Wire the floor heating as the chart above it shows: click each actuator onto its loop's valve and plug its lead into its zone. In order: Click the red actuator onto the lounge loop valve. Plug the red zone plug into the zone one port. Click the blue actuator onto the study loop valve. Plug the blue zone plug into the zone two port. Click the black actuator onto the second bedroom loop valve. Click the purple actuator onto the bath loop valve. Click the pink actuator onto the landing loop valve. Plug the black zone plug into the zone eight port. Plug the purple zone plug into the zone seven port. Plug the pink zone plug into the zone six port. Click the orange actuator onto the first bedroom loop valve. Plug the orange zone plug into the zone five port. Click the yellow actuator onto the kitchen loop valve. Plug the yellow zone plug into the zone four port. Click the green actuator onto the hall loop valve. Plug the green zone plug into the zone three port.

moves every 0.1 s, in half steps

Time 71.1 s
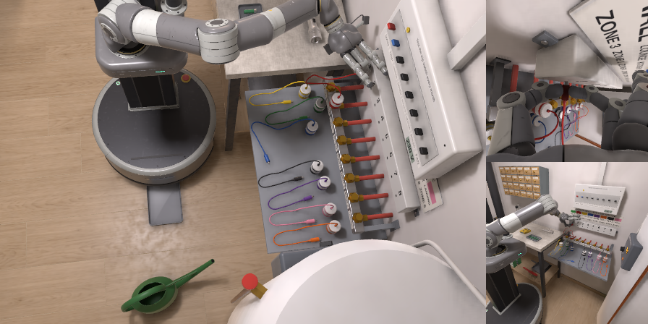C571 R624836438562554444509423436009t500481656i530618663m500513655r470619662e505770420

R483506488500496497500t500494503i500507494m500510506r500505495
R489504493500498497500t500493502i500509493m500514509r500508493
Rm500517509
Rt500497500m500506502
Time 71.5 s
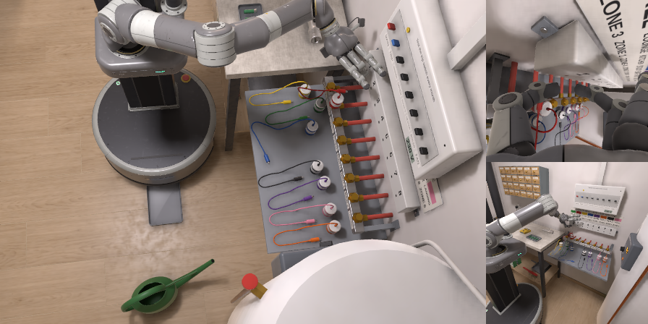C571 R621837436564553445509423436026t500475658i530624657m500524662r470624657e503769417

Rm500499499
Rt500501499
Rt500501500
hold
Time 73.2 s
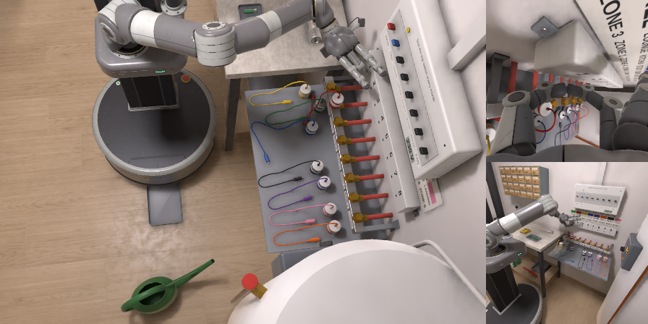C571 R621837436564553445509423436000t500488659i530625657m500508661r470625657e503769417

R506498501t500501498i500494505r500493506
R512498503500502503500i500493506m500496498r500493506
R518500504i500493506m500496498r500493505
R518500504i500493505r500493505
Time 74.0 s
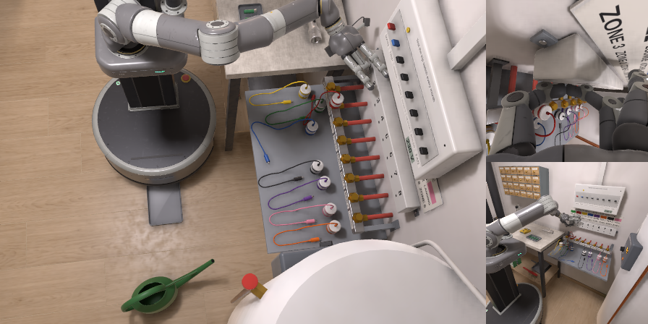C571 R625837437563554444509423436000t500487657i530612667m500506660r470612667e505771420

R498496501t500517488i500496503m500475479r500495503
R485492504t500508493i500502499m500487488r500501500
R467488506t500493499i500510492m500507498r500510493
R455486507t500484502i500512490m500521502r500515489e477476487
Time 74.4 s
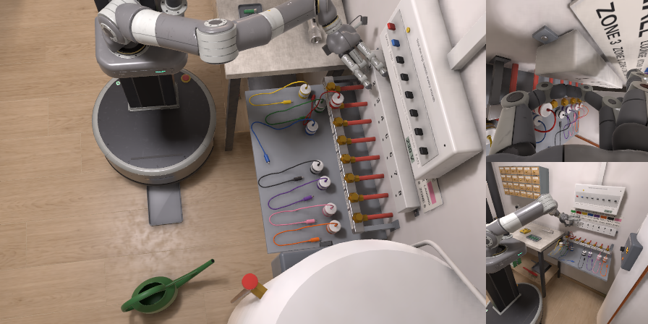C571 R621835437563554444509423436000t500487655i530613666m500506657r470613666e503768419

R449486507506502501500t500484503i500512491m500521503
R444492503515506503500m500515503r500507494
R440496499525508506500t500495501m500505501
R441504493531510506500t500499500r500501499e455482462
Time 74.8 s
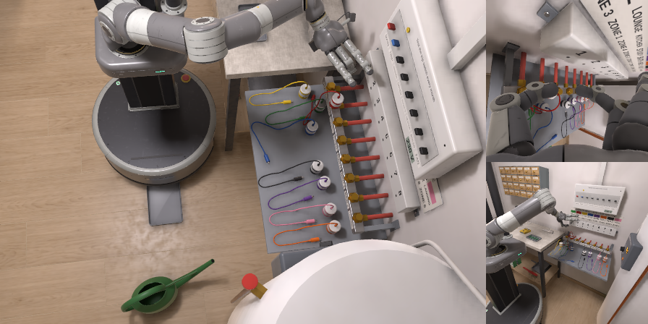C571 R611834439561559447508429430029t500473658i530624657m500525660r470624658e495761414

R442510487533510507500e451490454
R442516485535510506500t500501500m500499500e448494450
R440518481534510504500e444498448
R437522478534510504500r500502498e439504446
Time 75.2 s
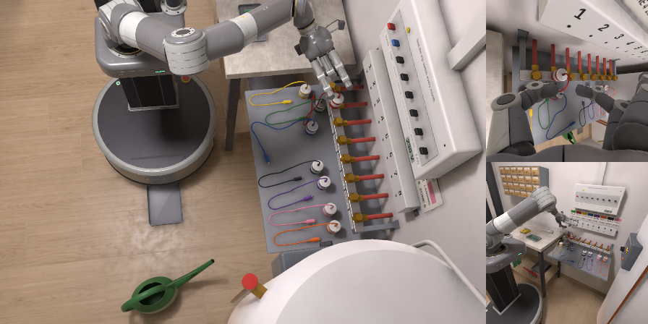C571 R596837436555574461504451413029t500473657i530624657m500525660r470623658e483759404

R436524477535510506500m500499500e434510442
R433526474535510506500t500501500m500499500e429518439
R432526472535510503500e423524438
R432524472534508501500e417530440
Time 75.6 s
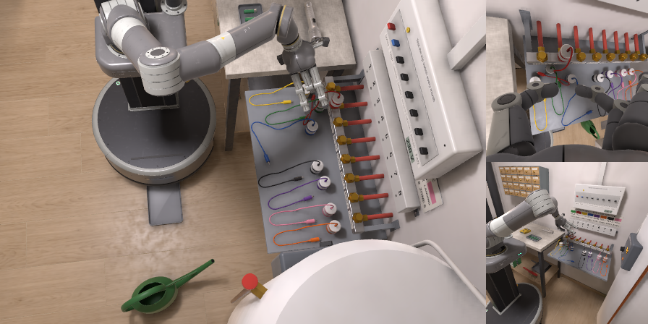C571 R581843431551583478497476403027t500474658i530624657m500524660r470623659e467763391

R438522473530508502500e419532446
R450516478524506501500e438532460
R466512486517504502500
R484506492508502501500
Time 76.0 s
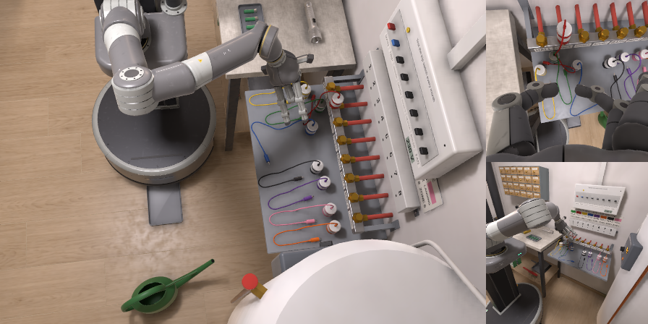C571 R570846426550586491493494400027t500474658i530624657m500524660r470623659e453769382

hold
hold
R521502501500504503500t500495500m500506500
R545502503500508503500t500488503m500513504
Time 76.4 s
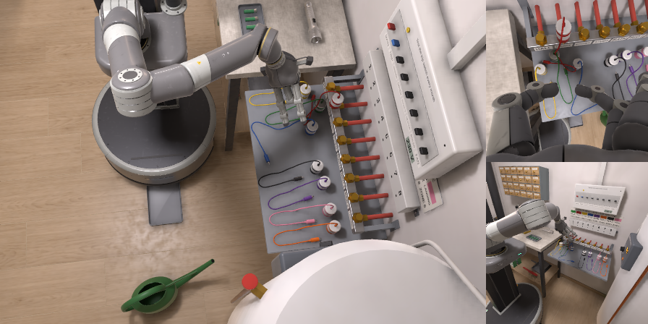C571 R571847426549587491491495401029t500473658i530624657m500525660r470623659e454769382

R572504507502514503500t500488504e575500527
R589506509502518503500e593506537
R596506508501520504500e599508544
R593504508500520503500e592510545
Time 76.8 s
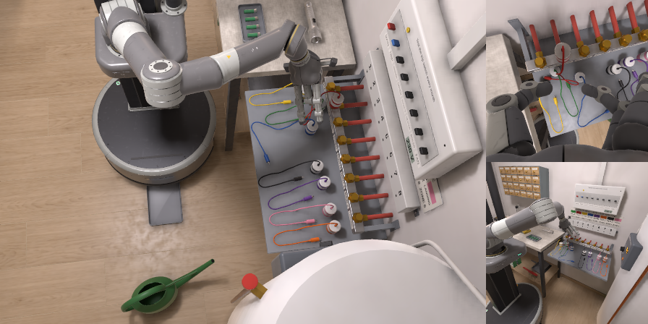C571 R589848427545588487479496402051t500462661i530624657m500536664r470623659e473770389

R575502507501516502500
R551502503500510500500
R527500502500506500500
hold
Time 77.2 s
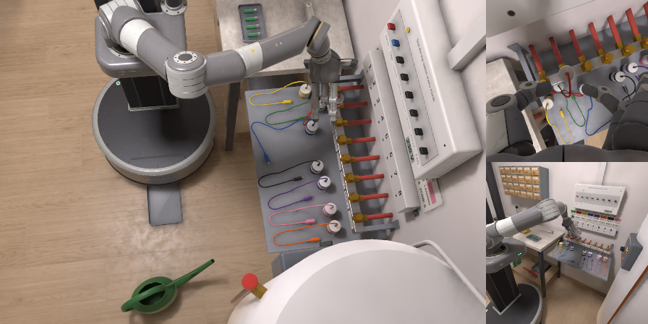C571 R602849428542589484470496405052t500461662i530624657m500536664r470623659e485772396

hold
hold
hold
hold
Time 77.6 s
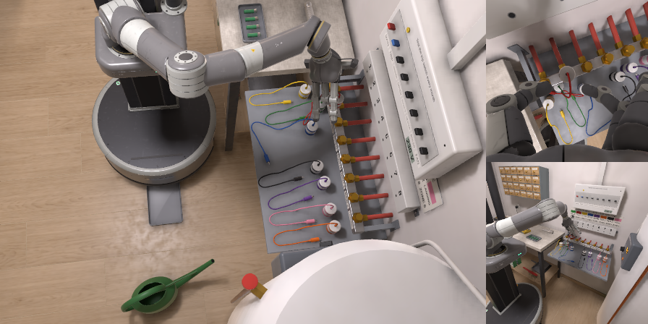C571 R602849428542589483470496405052t500461662i530624657m500536664r470623659e485772396

R506512498
R512528493
R517538492
R517540492
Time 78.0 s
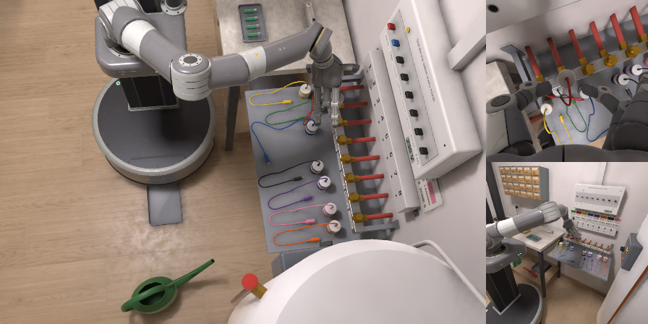C571 R604855427542589483470496405052t500461662i530624657m500536664r470623659e487775396

R516536495e515530496
R515534493
R514530492
R511524494
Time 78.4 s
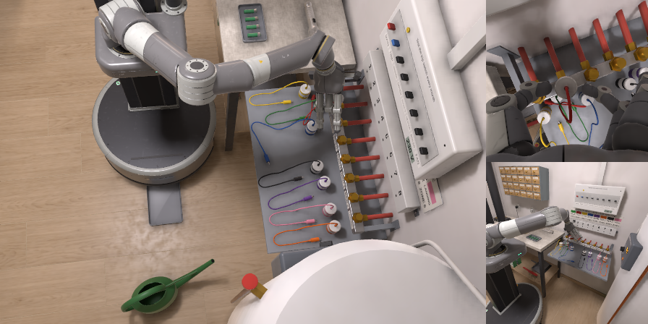C571 R608863425542589483470496405052t500461662i530624657m500536664r470623659e491781396

R504512499
hold
hold
hold
Rt500504497m500496496r500502498
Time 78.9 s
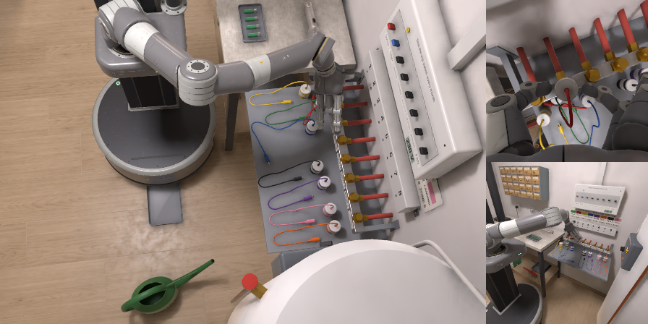C571 R608864425542589483470496405052t500461662i530624657m500536664r470623659e491782396

R500500500t500513496m500489496
Rt500512497m500489497
Rt500508498m500494499
Rt500493501m500499499
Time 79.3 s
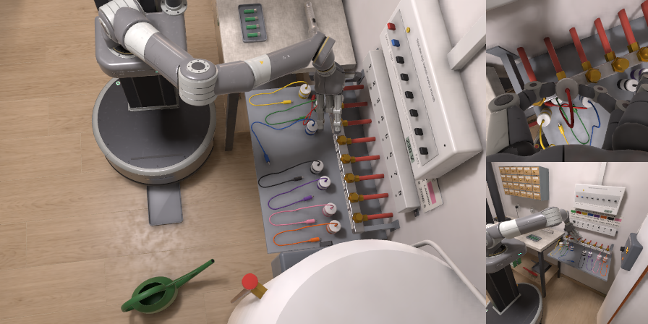C571 R608864426542589483470496405036t500469659i530624657m500528661r470622659e492782396

Rt500501499i500497503m500487494r500500499
Rt500510495i500493506m500476487r500497502
Rt500519492i500493506m500470483r500494505
Ri500492506m500473485r500494505
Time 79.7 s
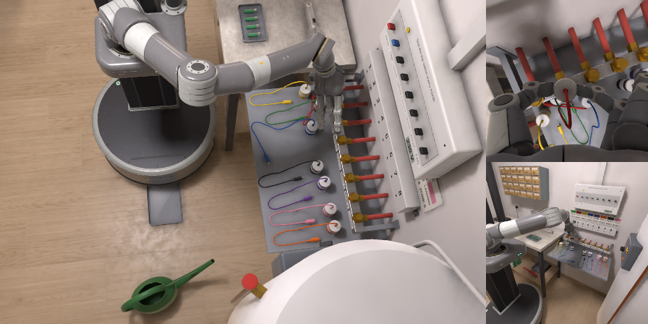C571 R608864425542589484470496405034t500467659i530619662m500524658r470615665e491782396

Rt500522489i500492506m500469484r500495503
R500494503i500492506r500496503
R500484503i500492505r500496502
R500470503t500521488i500492505r500494503
